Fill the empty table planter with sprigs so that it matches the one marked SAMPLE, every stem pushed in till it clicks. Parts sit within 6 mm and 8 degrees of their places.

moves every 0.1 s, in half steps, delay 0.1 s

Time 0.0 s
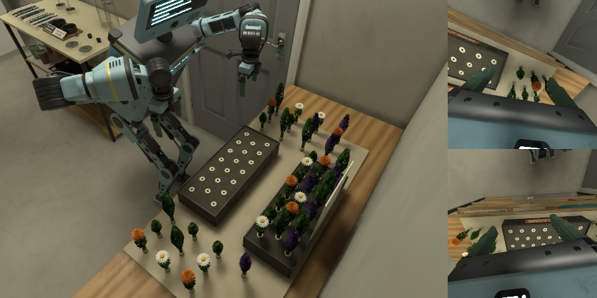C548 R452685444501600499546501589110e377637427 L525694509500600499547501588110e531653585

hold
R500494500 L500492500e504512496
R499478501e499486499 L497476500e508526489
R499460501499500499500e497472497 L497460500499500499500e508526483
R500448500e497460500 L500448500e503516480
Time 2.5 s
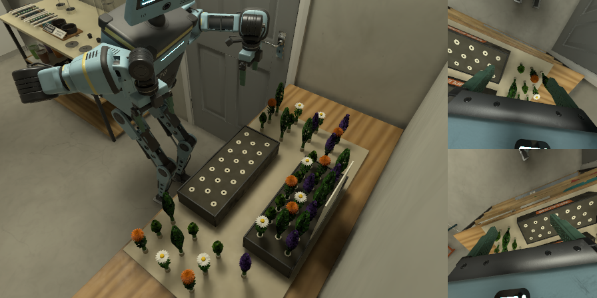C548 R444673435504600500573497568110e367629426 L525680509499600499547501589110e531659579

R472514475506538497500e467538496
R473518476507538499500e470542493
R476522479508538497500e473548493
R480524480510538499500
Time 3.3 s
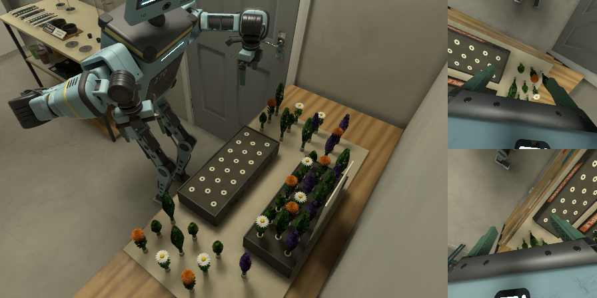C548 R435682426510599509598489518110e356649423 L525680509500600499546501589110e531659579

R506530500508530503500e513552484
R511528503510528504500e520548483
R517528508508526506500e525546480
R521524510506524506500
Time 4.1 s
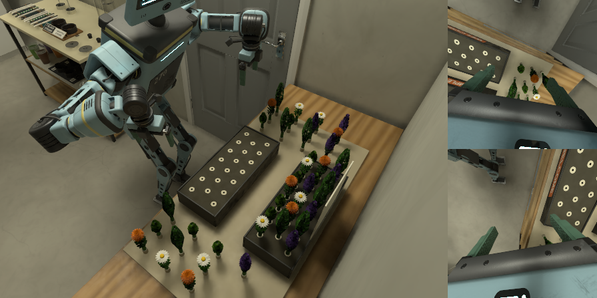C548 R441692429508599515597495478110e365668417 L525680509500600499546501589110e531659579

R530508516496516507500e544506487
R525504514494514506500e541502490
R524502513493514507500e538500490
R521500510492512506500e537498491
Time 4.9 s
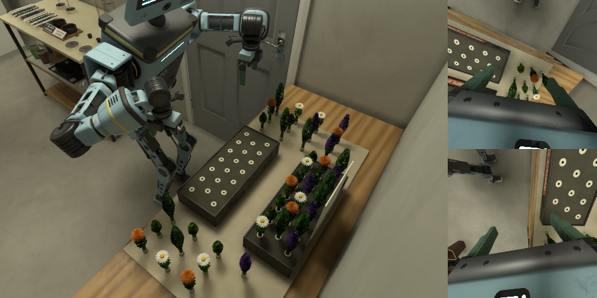C548 R452693434502600505591501458110e382669412 L525680509500600499547501589110e531659579

R510498504494506503500e518490499
R507498501496504501500
R504500501
R501498501497502500500
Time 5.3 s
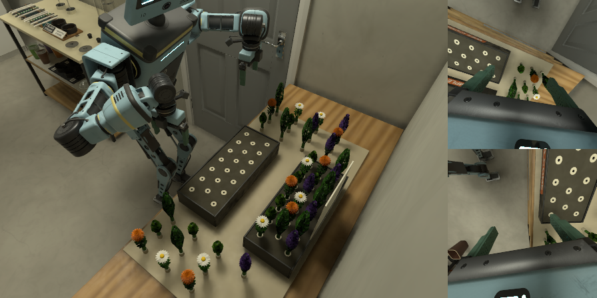C548 R454692434500600501589500454110e386667412 L525680509500600499546501589110e531659579

hold
R500500500500500500500
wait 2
B501499499
B506496497
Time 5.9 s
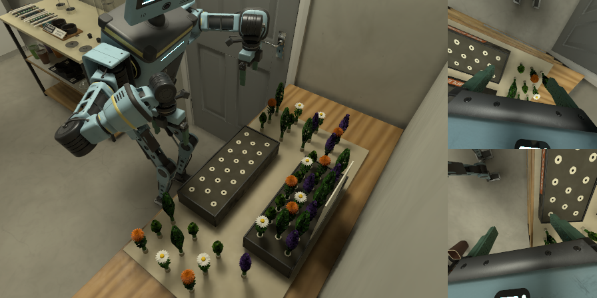C548 R454692435500600500589500454110e387667412 L525680509500600499547501589110e531659579

B514490493
B523482489
B531476485
B537471481
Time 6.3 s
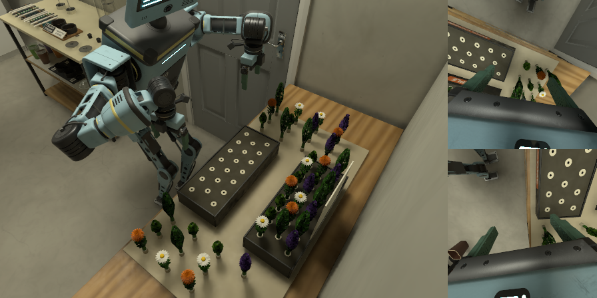C548 R454692426500600500588500452110e387667406 L528680499500600499549501587110e534659570

B541467479
B544465477
B545464477
B545465477
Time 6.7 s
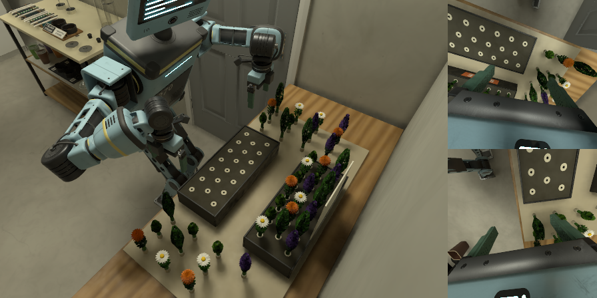C548 R455692402500600500584500446110e386667388 L533680470499600499554501584110e543659543

B543467478
B538470480
R500498503 B532474483
B525480487
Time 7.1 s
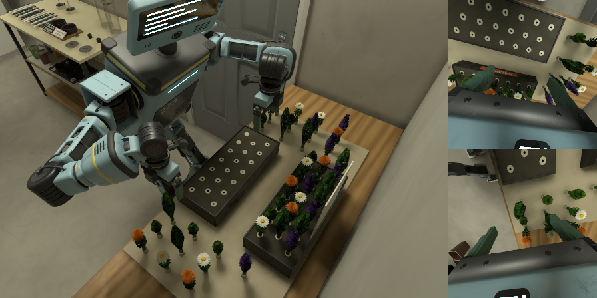C548 R455693378500600500581500441110e385667368 L536681441499600500559501580110e551659513

B518486491
B509493495
hold
hold
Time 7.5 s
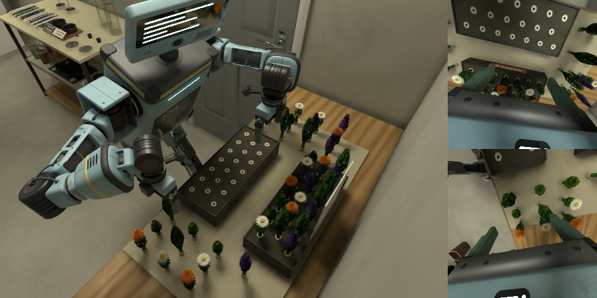C548 R454693370500600500579500439110e384667359 L537681430499600500561501579110e554659499

hold
hold
hold
hold
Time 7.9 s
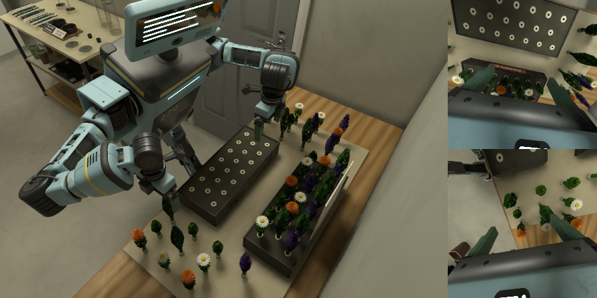C548 R454692371500600500579500439110e384667360 L537680431499600499561501579110e554659499

hold
hold
E510509
E533530
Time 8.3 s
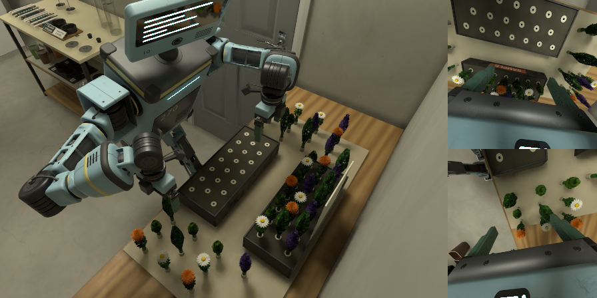C548 R453692371500600500579500439110e384667360 L537680431499600499561501579110e554659499

E558553
E569563
E557552
hold
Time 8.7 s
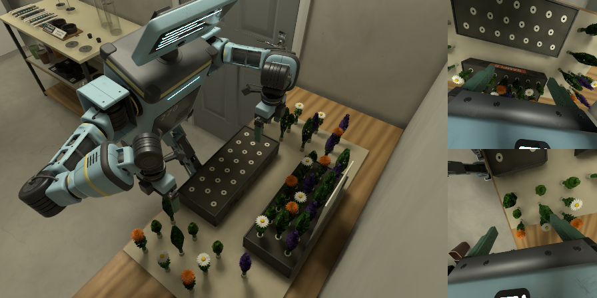C548 R454692371500600500579500439110e384667360 L537680431499600499561501579110e554659499

hold
hold
hold
hold
hold
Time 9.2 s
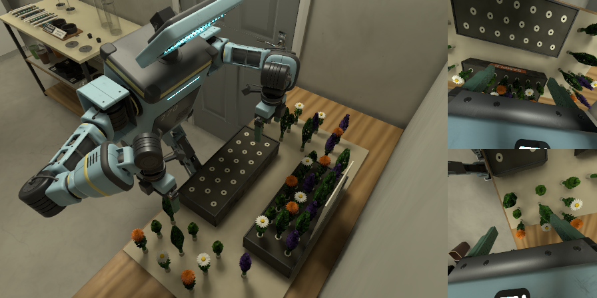C548 R454692371500600500579500439110e384667360 L537680431499600499561501579110e554659499

R500502497500500500460 L500502503500502500460
R499508483500500500460 L501506514502508499460e508494517
R498514464500500500460 L504510528502518499460e516486533
R496524440500500500471 L505516546502530499464e524484555
R496534422 L506524561500538500500e528482569
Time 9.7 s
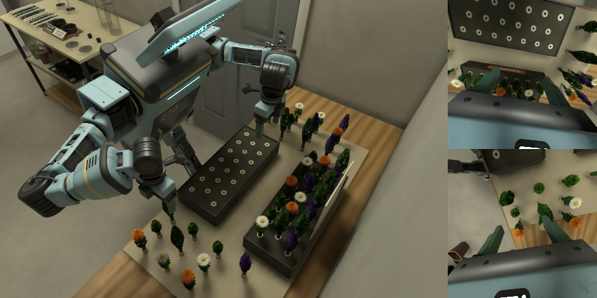C548 R453694367500600500579500439074e382668360 L537681434500600500566500575081e556657502

R497542414 L507526568500542500500e527482578
R498544416 L508528570501544502500e523482579
R498542426 L508528570501544502500e518482579
R501536439 L508526570501544502500e515492575
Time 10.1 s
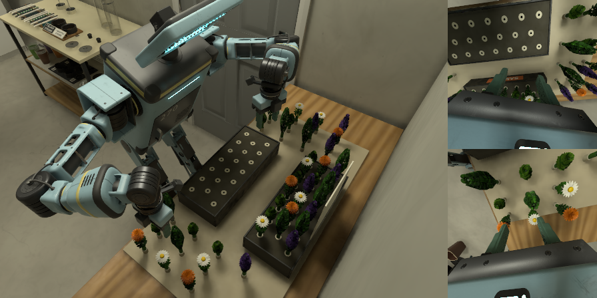C548 R453702350500600500579500439060e380670361 L538687448501600500586500551060e561654518

R501526459 L508526572501546502500e513510573
R502518476 L508526570501544502500
R500512490 L508528570501544502500
R500504497 L506528571500544500500
